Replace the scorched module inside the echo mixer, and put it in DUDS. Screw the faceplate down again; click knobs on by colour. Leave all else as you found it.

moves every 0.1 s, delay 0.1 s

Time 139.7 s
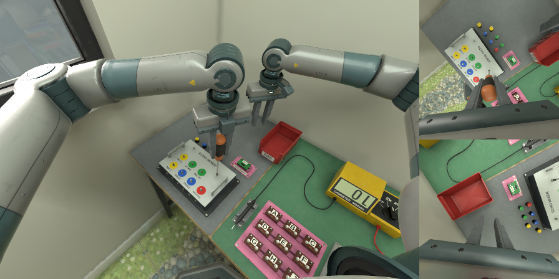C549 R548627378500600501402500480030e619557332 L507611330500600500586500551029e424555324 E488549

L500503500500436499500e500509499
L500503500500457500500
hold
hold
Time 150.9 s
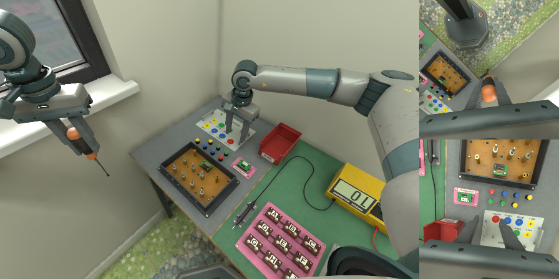C549 R522639368500600501427499568060e602567341 L423595320500600500402500479029e353551278 E488549

R450500453
R452500454499500499500
R455501457e456504513
R465508466e465507509
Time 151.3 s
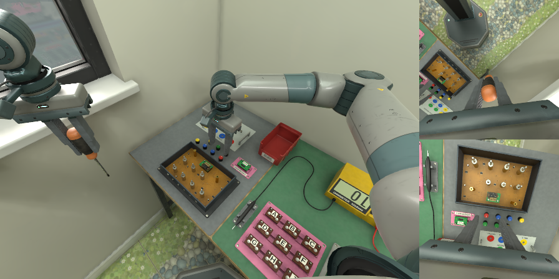C549 R506639353500600501427499569060e588569345 L423595320500600500402500479029e353551278 E488549

R476516477
R487526487
R495530494
R499530497
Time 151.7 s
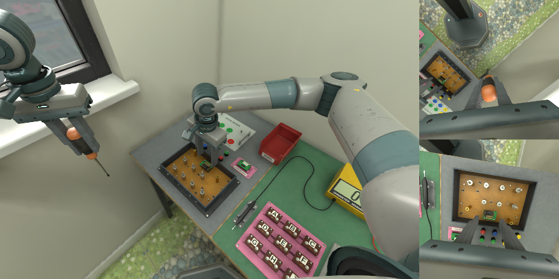C549 R498645346501600500427500568060e582573346 L423595320500600500402500479029e353551278 E488549

R500525499
R501515499
hold
hold
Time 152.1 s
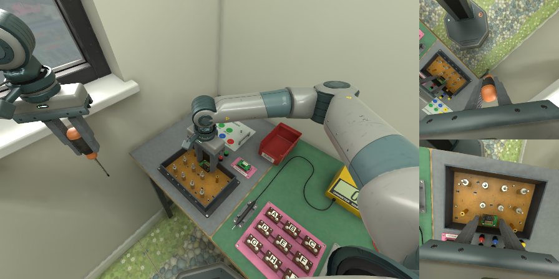C549 R497652346501600500427500568060e582577345 L423595320500600500402500479029e353551278 E488549

hold
R501500499500500500460
R500499499500500500460
R500499499500500500460
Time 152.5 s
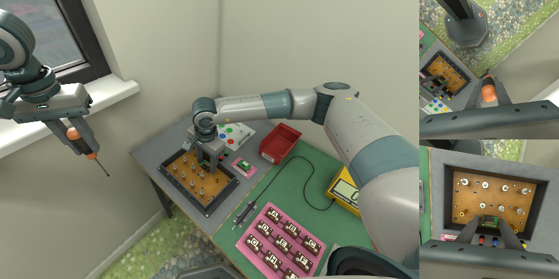C549 R497653346500600500427500569045e582577345 L423595320500600500402500479029e353551278 E488549

R501499499500500500490
R501499499500500501490
R501499499500500501490
hold
R501499499500500500500
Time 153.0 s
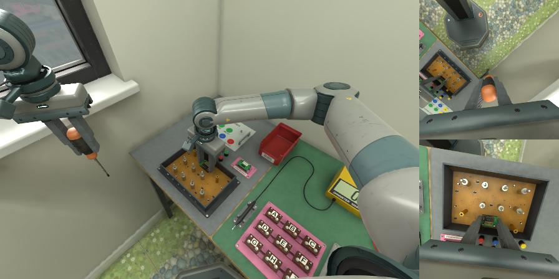C549 R497653346500600500427500569045e582577345 L423595320500600500402500479029e353551278 E488549

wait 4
R501493499
R501487499
R501480499
R501471499
R501461499
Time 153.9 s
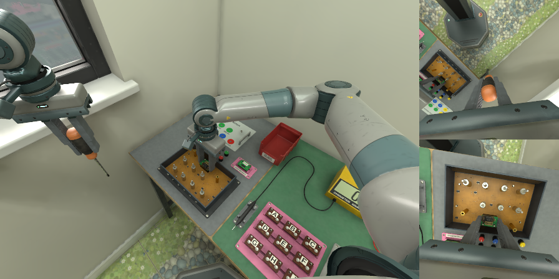C549 R497648346500600500427500568045e582574346 L423595320500600500402500479029e353551278 E488549

R503457499500501500500
R509456502500506500500
R519462505500511500500
R535474509500521500500
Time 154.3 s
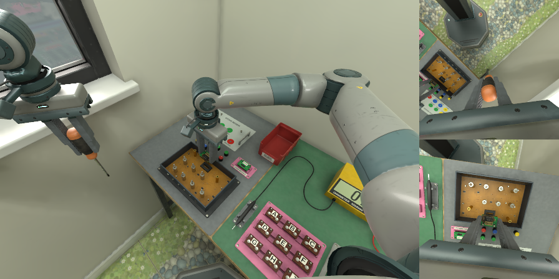C549 R500635346500600501431500572045e585567347 L423595320500600500402500479029e353552278 E488549

R550485513500529500500
R561494516500536500500
R567498518500540500500
R568499519500541500500e558497473
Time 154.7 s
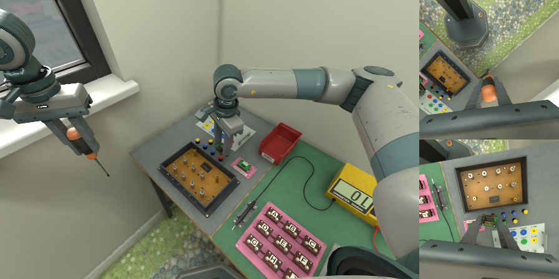C549 R517631352500600500461499592045e601565341 L423595320500600500402500479029e353552278 E488549

R569499519500542500500e558493470
R569499519500542500500e552495469
R569499519500542499500e551496467
R569499519500541500500e545497467
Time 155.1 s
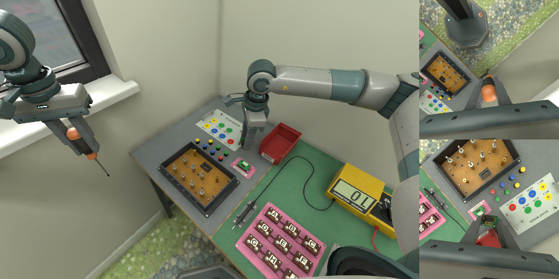C549 R539631358500600500507500600045e620564331 L423595320500600500402500479029e353552278 E488549

R569499519500541500500e543495466
R567499518500540500500e539494467
R563499517501538499500
R551499513501531499500
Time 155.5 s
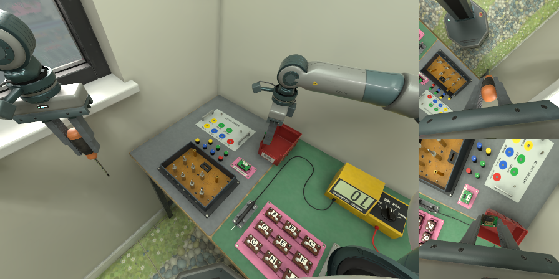C549 R561631365499600500551500586045e633562320 L423595320500600500402500479029e352552278 E488549

R537499510501523499500
R522499505
R510499502500506500500
hold
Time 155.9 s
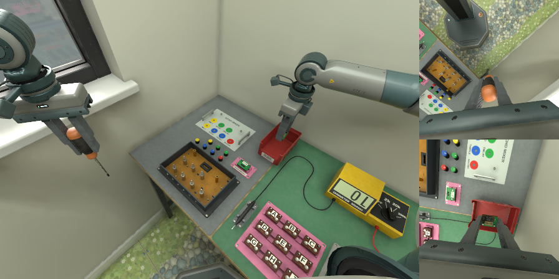C549 R570631368500600500567500575045e638561315 L422595320500600500402500479029e352551279 E488549

R500498499500501500500
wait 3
R500499499
R500500499
R500507500
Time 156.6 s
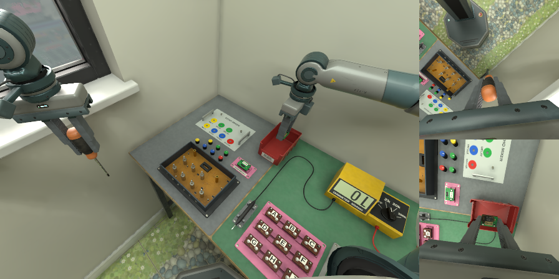C549 R570631368500600500567500574045e638561315 L423595320500600500402500479029e353551279 E488549

R500517500
R499534500
R499546499
R499547499
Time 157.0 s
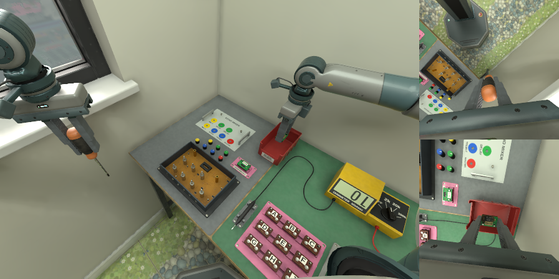C549 R570638368500600500567500574045e637565316 L423595320500600500402500479029e353551279 E488549

R500540499
R500529499
R500521499
R500513499
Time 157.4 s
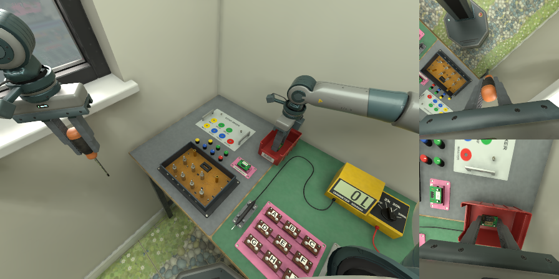C549 R570651368500600500567500574045e636569316 L423595320500600500402500479029e352551278 E488549

hold
hold
hold
R500500499500500500511
